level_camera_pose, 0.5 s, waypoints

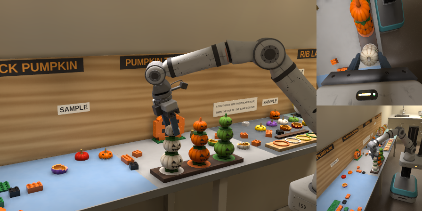R 54 358 1185, 28 95 13, 43 0 -90, 52. Base. Camera 1334, 0 22 98, 100 -1 0
R514590546528595513543500410052 B500500500

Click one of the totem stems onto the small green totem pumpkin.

R514590546528595513543500410066
